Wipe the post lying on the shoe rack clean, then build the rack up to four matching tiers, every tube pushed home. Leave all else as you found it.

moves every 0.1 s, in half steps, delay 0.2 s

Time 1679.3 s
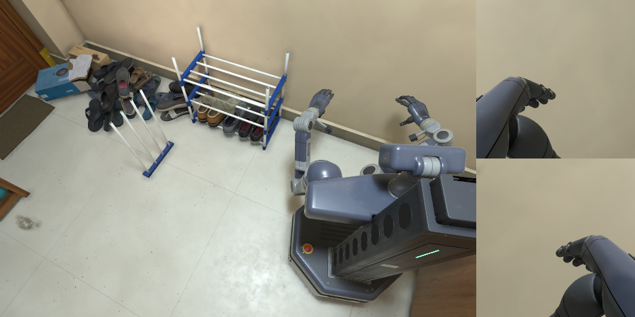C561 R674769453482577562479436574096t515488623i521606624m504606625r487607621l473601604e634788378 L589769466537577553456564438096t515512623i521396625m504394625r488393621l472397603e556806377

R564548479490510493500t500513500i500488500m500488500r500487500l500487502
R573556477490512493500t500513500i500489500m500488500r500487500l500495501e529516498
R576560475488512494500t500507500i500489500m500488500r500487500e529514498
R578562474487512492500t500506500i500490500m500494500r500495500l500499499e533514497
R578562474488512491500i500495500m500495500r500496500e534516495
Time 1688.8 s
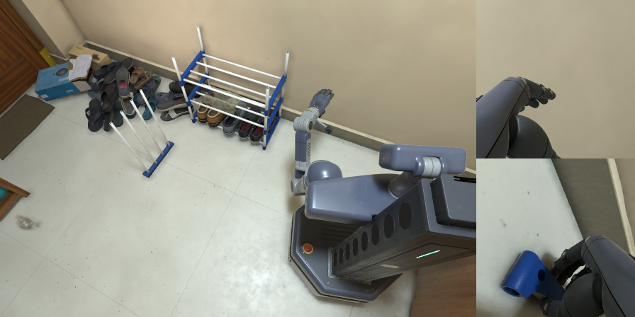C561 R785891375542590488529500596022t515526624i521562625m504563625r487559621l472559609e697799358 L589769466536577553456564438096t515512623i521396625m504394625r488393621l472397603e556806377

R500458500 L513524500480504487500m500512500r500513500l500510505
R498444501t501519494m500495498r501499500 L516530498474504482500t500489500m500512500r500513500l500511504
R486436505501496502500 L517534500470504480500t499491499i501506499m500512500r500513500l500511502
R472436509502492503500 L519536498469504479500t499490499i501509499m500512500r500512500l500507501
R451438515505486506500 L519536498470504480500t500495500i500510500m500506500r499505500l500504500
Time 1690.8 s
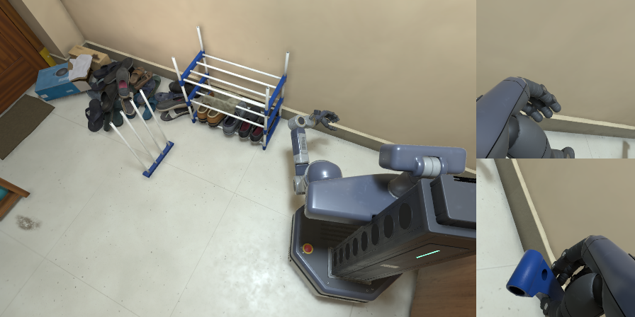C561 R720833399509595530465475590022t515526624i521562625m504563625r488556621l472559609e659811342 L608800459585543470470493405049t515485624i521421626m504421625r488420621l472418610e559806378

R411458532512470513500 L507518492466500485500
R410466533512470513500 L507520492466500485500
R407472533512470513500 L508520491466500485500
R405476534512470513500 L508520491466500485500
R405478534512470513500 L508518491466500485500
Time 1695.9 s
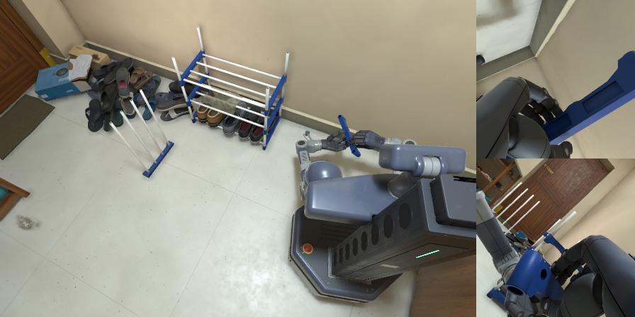C561 R627806433437570533429431512022t515526624i521562626m505563625r488556621l472559609e649808351 L624814453568429518427433512032t515478624i521431626m504431625r488429621l472425610e566808371

Lt500496500i500501500m500505500r500504500l501505500
Lt500499500i500502500m500501500r500505500l501506500
Lt501492498i500506498m500502499r500508500l500510500
Lt501485496i500510497m500504498r500501500
Lt502479493i499512496m500505497r500503499
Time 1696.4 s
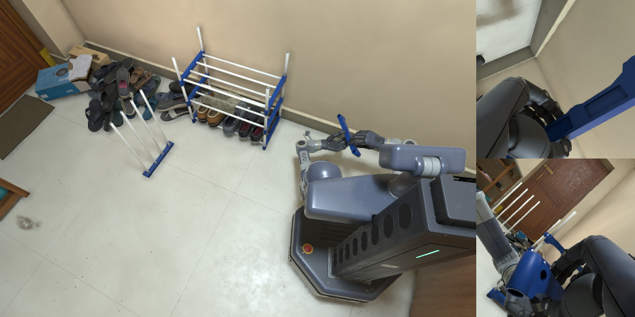C561 R627806433437570533429430512022t514526624i521562626m505564625r488556621l472559609e649808351 L624814453568429518427433512025t515475625i521435626m504435626r488435622l473433610e566808371

Lt502480494i499510497m500505498r500504499
Lt502480494i499512496m500506498r500503499l500501500
hold
Lr500504499
Rt503519495
R500500500t502514496i500491497m500495498
Rt501505499i500497499m500498499
Rt500499500i500501500m500501500r500501500l500501500
Rt500498500i500502500m500502500r500503500l500503500
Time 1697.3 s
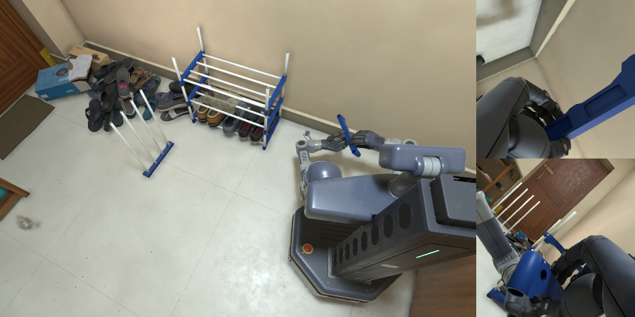C561 R627806433437570533429430512022t515526624i521563626m505564625r488556621l472559609e649808351 L624814453568429518427433512022t515473624i521437625m504435625r487435622l472440610e566808371

Rt500496500i500503500m500503500r500504500l500504500
Rt500496500i500503500m500504500r500505500l500505500
Rt500489500i499514499m500512500r500516501l498517500
Rt500491500i499517499m500512500r500515501l499516500
Ri500513499l500513500
Ri500503500r500509500l501507500 Lt500480494r501503499
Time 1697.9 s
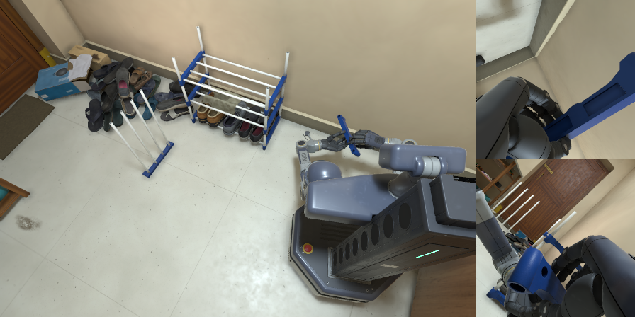C561 R627806433437570533429430512035t514520624i521570626m505571625r488563621l472567609e649808351 L624814453568429518427433512022t516473624i521437625m504436625r487436622l472440610e566808371

Rt501500500l501504500
Rm499500500
hold
Ri500499500
hold
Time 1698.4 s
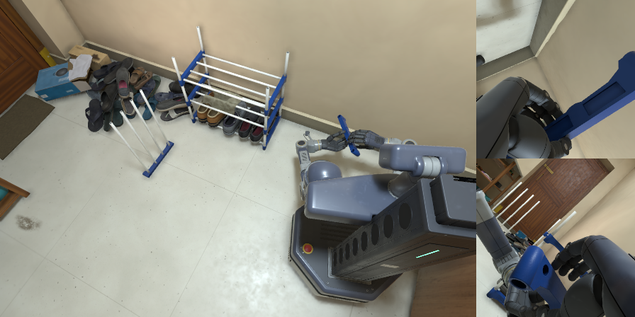C561 R627806433437570533429430512051t515514624i521580625m504580625r488580622l472582609e649808351 L624814453568429518427433512022t516473624i521437625m504436625r488436622l472440610e566808371

Lt499480494
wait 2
R503496498
R514484492
R528468484
R540454477
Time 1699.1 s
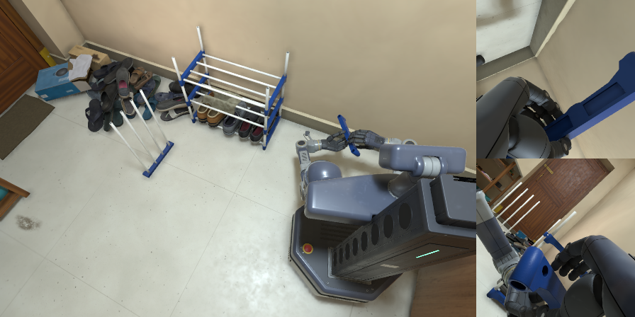C561 R627806433437570533429431512050t515514624i521579625m504580625r488580622l472582609e649808351 L624814453568429518427433512022t516473624i521437625m504436625r488436622l472440610e566808371

R543450477
R532452489497508500500e508500511
R514458502492518499500e508502497
R498462514490528497500e500502490
R489464521490532497500 Lt498481494m500505498
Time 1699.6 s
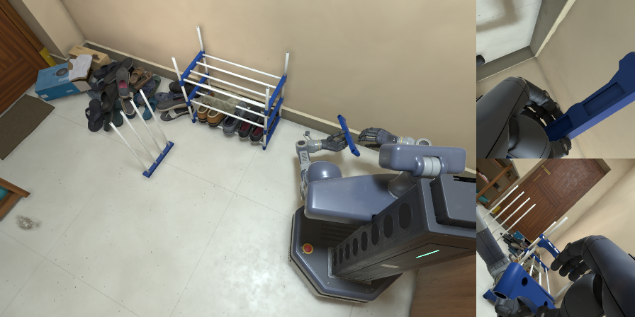C561 R637795428438570535429431514050t515514624i521579625m504580625r488580622l472582609e650807354 L624814453568429518427433512022t516473624i521437625m504436625r488436622l472440610e566808371

R485466524489534498500
R485468526488536497500
R488468527489536496500
R498466527490534497500
R532466529490534497500
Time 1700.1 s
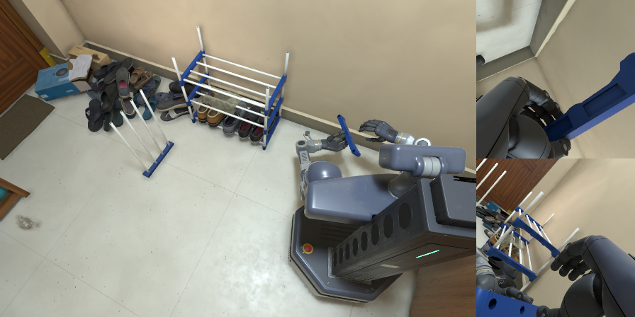C561 R635786435452576543436436542050t515514624i521579625m504580625r488580622l472582609e649808351 L624814453568429518427433512022t515473624i521437625m504436625r488436622l472440610e566808371

R569468531490534497500
R587468532489534498500e486470568
R591468534488534497500
R594468534489534496500
R593468533489534496500
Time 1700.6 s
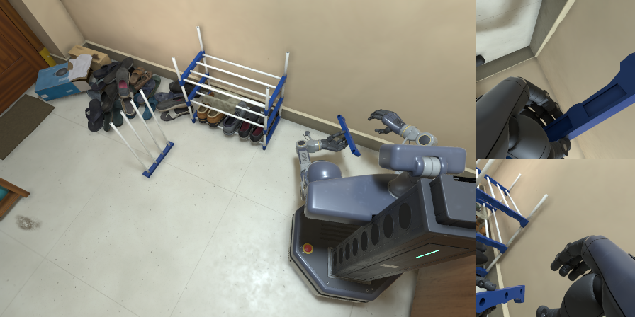C561 R647777443469582548453443567050t515514624i521579625m504580625r488580622l472582609e645803361 L624814453568429518427433512022t515473624i521437625m504436625r488436622l472440610e566808371

R583470530490530497500
R569474525492526496500
R541484514
R512494503499504498500
hold
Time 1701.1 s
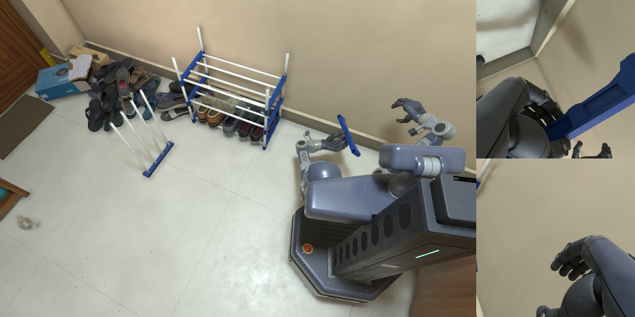C561 R671769452485588546474452584050t515514624i521579625m504580625r488580622l472582609e648794379 L624814453568429518427433512022t515473624i521437625m504436625r488436622l472440610e566808371

Li500511497m500504499r500504498
hold
L500498500504500502500
L500498497512500506500
L500498497520502510500
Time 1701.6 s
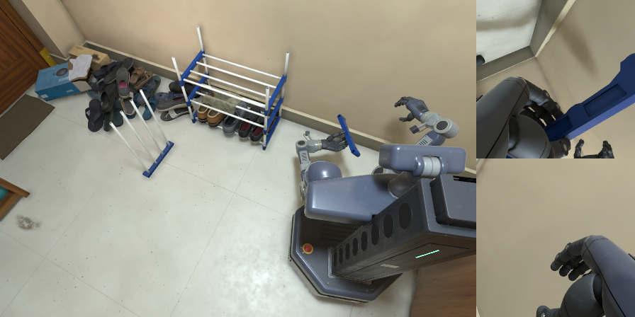C561 R673769453487588545475453584050t515514624i521579625m504580625r488580622l472582609e649793380 L624814453568429518427433512022t515473624i521437626m504436625r487436621l472440610e566808371

L501498494525502513500
L501496494530502517500
L501496494532502519500
L499496496533502517500
L501496494533502517500
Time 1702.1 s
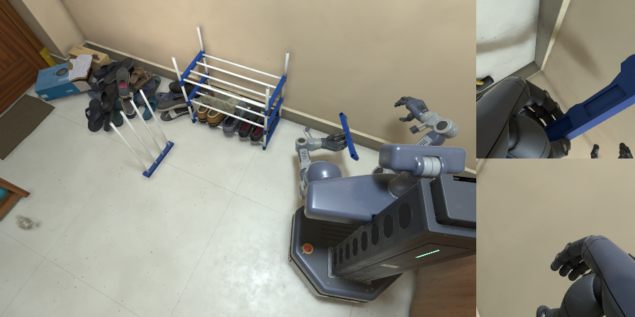C561 R673769453487588545475453584050t515514624i521579625m504580625r488580622l472582609e649793380 L624814451576435503435424499022t515473624i521437626m504436625r487436621l472440610e566808372

L501496494532502516500
L500496493532502516500
L496498495533502517500
L496498498532504519500
L494500499530504517500
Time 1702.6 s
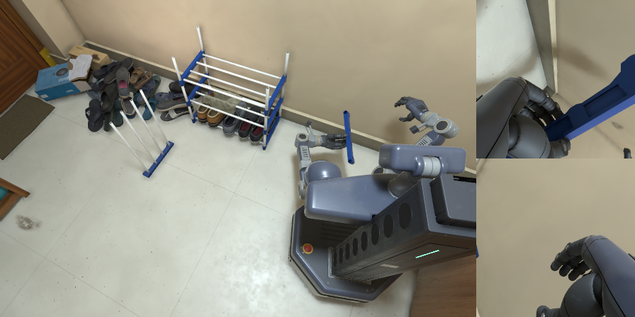C561 R673769453487588545475453584050t515514624i521579625m504580625r488580622l472582609e649793380 L624814449585450483447419475022t515473624i521437626m504436625r487436621l472440610e565808372

L493500498532504516500
L492500499533504517500
L493500500532504519500
L493500500532506519500
L492500499532506519500
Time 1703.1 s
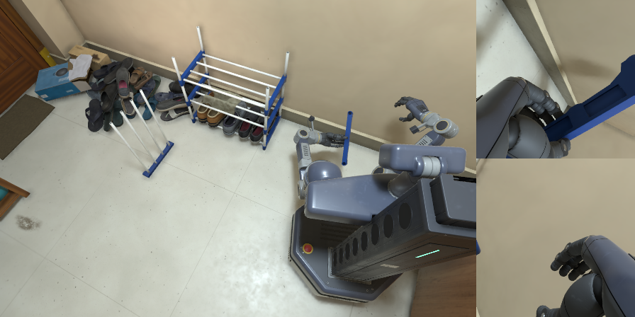C561 R673769453487588545475453584050t515514624i521579625m504580625r488580622l472582609e649793380 L623815448591473468460422452022t515473624i521437626m504436625r487436621l472440610e564808372

L492500499532506519500
L490500500532506519500
L485500504532506519500
L484500505530506520500
L484498505529508518500
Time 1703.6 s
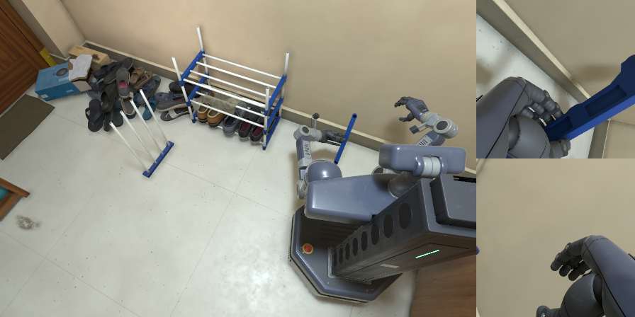C561 R673769453487588545475453584050t515514624i521579625m504580625r488580622l472582609e649793380 L621817448591501459470434431022t514473624i521437626m504436625r487436621l472440610e563808373

L484498505530508520500
L482500506530508520500
L484498505530508520500
L482498506530508520500
L482498506530508520500t500481495m501505498r501503499
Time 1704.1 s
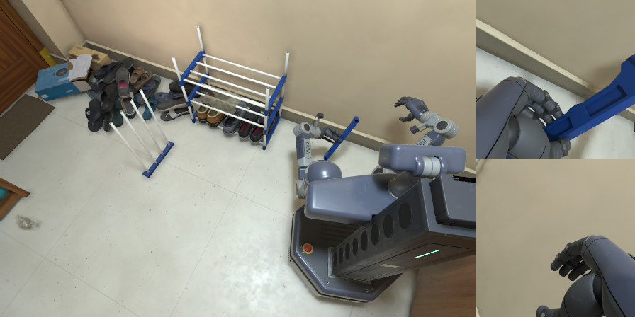C561 R673769453487588545475453584050t515514624i521579625m504580625r488580622l472582609e649793380 L616818449585530457475451417022t514473624i521437626m504436625r487436621l472440610e562808373

L479496509529508521500
L476492508527508522500
L474490509527508522500
L474492509528508524500
L473492511528510524500
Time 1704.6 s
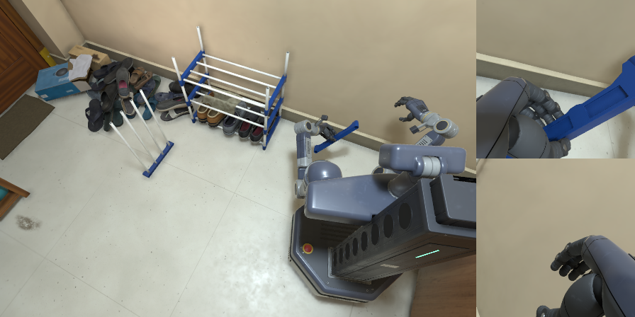C561 R673769453487588545475453584050t515514624i521579625m504580625r488580622l472582609e649793380 L609819452573557463476471407022t514473624i521437626m505436625r488435621l472440610e561808373

L473492511527510522500
L473490511527508522500
L472490509528508524500
L470486510527508525500t501480494
L469482509525508526500
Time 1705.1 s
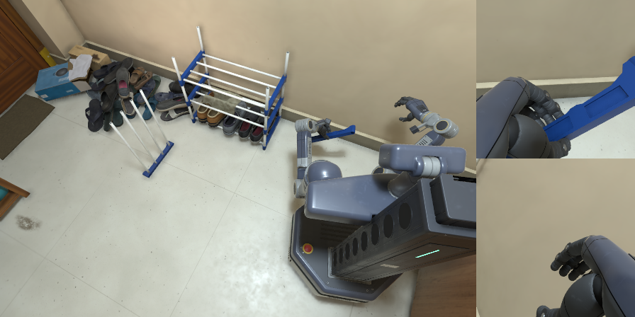C561 R673769453487588545475453584050t515514624i521579625m504580625r488580622l472582609e649793380 L601818455555580476473490404022t514473624i521437626m505436625r488435621l472440610e559808373

L467480510523508527500
L466478511523508527500
L464478509523508527500
L466478508523508527500
L469480509522508526500
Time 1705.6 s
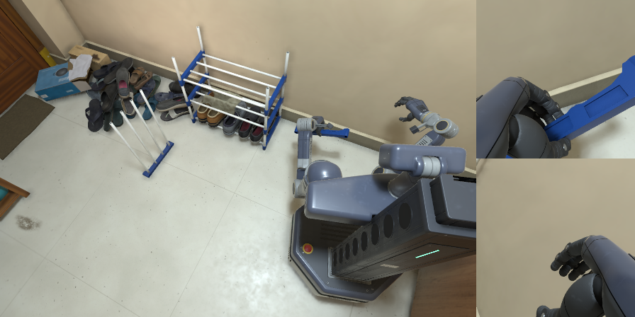C561 R673769453487588545475453584050t515514624i521579625m504580625r488580622l472582609e649793380 L591814459531595494466505406022t515473624i521437626m505436625r488435621l472440610e558808374

L469482509520508523500
L476486505514506519500
L485490504510502513500
L494494502505500506500
hold
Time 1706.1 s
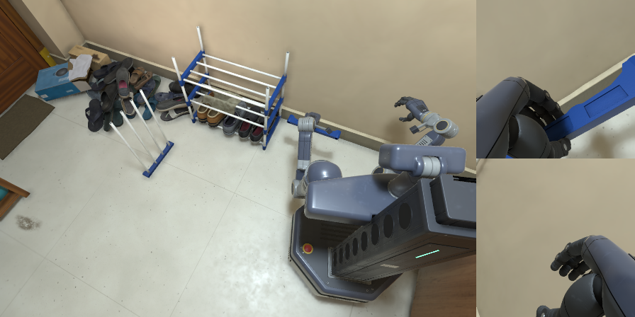C561 R673769453487588545475453584050t515514624i521579625m504580625r488580622l472582609e649793380 L582809462509599511457514411022t515473624i521437626m505436625r488435621l472440610e557808373

L500498500
hold
R500498500
R500492500e493490500 L499492498e494492499
R500480500e493480500 L500480497e494480499
R499468498e499470498 L500466500e497468500
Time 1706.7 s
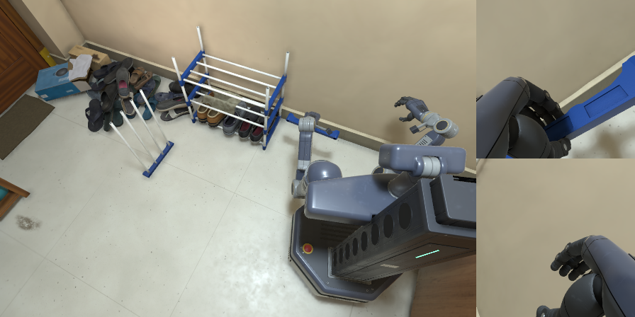C561 R673769453487588545475453584050t515514624i521579625m504580625r488580622l472582609e649793380 L581809463506599513456514411022t515473624i521437626m505436625r488435621l472440610e557808373

R500458497e500462500 L502456499e500460503
R500448497e499454506 L500446500e499456506
R502446499e500452507 L500446500t502480494r500503499e500456507
R502452499e500456503 L502452499e500458503
R500458500e499460498 L500458497e499460498
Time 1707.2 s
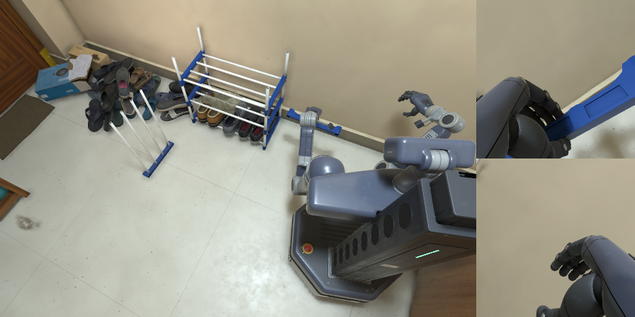C561 R673757453487588546475452584050t515514624i521579625m504580625r488580622l472582609e648783381 L581797463506599513456514411022t515473624i521437626m505436625r488435621l472440610e556799374

R499460498e500462497 L499460498e499460498
R499460498e499462498 L500460500e500460500
R502458499e499460498 L502458499e500460500
R502456499e500458500 L502456499e500458500
R499456498e499460498 L499456498e500458500
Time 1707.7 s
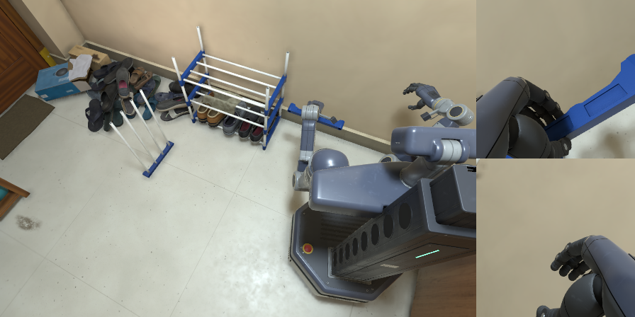C561 R673746453487588545475453584050t515514624i521579625m504580625r488580622l472582609e648772381 L581786463506599513456514411022t516473624i521437626m505436625r488436621l472440610e556787374

R499460498e498462497 L499458498e502460499
R502460499e499462498 L500458500e500460500
R502460499e500462497 L502460499e499460498
R499466498e498466491 L502466499e501460494
R499480498e497476490 L499480498e501472492
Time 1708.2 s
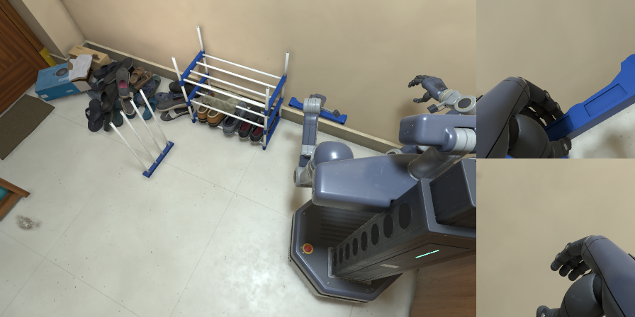C561 R673734453487588546475453584050t515514624i521579625m504580625r488580622l472582609e648760381 L581774463506599513456514411022t516473624i521437626m505436625r488436621l472440610e556776374

L499492498
hold
hold
hold
hold
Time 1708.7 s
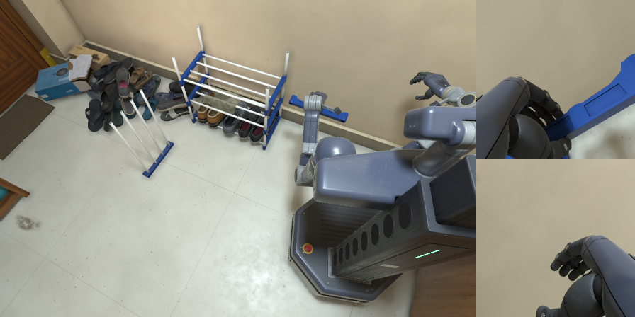C561 R673731453487588545475453584050t515514624i521579625m504580625r488580622l472582609e648755380 L581771463506599513456514411022t516473624i521437626m505436625r488436621l472440610e556770373

L503482500503502498500
L507462502509504496500
L512436503514508492500
L515414504517510490500
L516402505522510489500
L519400506523510487500
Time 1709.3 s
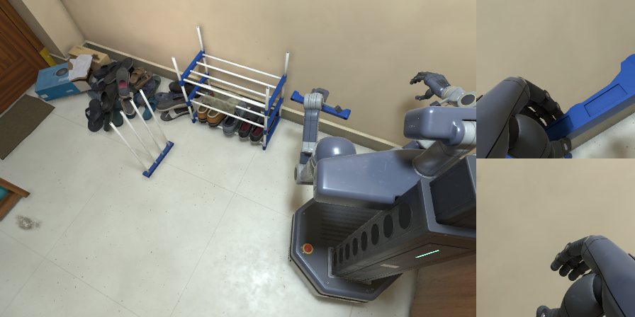C561 R673731453487588545475453584050t515514624i521579625m504580625r488580622l472582609e648755380 L583763463510598519454521414022t516473624i521437626m505436625r488436621l472440610e556769375

L519402506520510487500t500480494
L516408505519510488500
L512430503516508491500
L508456501511506494500
L504478499505502496500
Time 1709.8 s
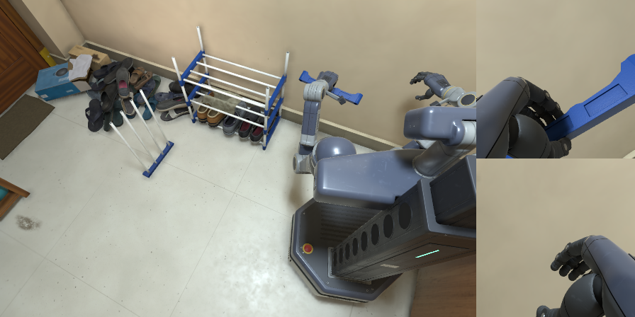C561 R673731453487588545475453584050t515514624i521579625m504580625r488580622l472582609e648755380 L588737466523591535450542425022t516473624i521437626m505436625r488436621l472440610e555764386

hold
hold
L500498500
B500501501
B503508508
B507521520
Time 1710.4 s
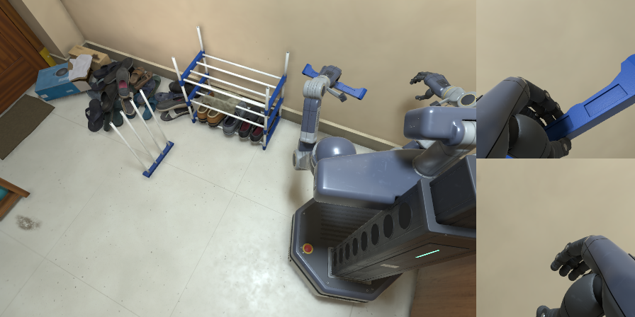C561 R673731453487588545475453584050t515514624i521579625m504580625r488580622l472582609e648755380 L589731466527588539450547428022t515473624i521437626m505436625r488436621l472440610e555763388

R496498501 B512535534
B515546545
B517552551
B517553552
B516549549
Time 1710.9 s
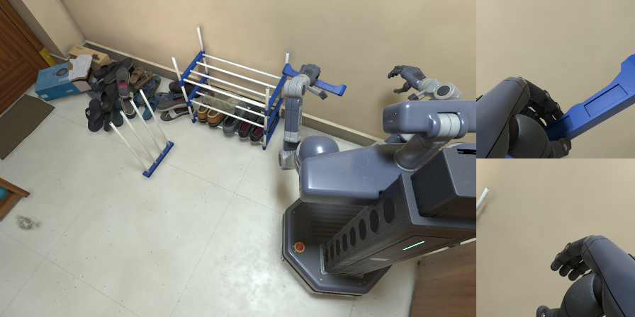C561 R647731465482588544467453581050t515514624i521579625m504580625r488580622l472582609e629755390 L562731471523588541457547423022t516473624i521437626m505436625r488436621l472440610e535763390

B513541542
B510529530
B505515515
B504508508
B509513515
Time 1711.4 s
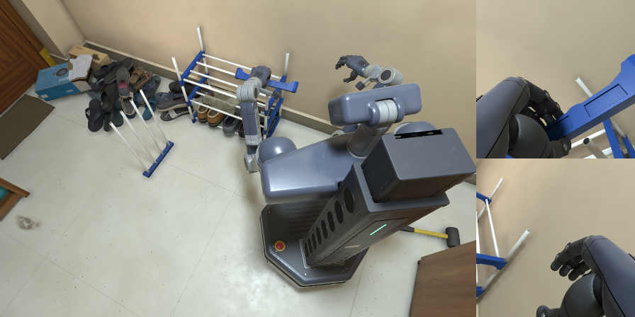C561 R598731480476588540453453575050t515514624i521579625m504580625r488580622l472582609e594755404 L514731471516588545470548417022t515473624i521437626m505436625r488436621l472440610e502763387

B517525529
R491500502500500500500 B525536541
B529544549
B531547552
B529545550
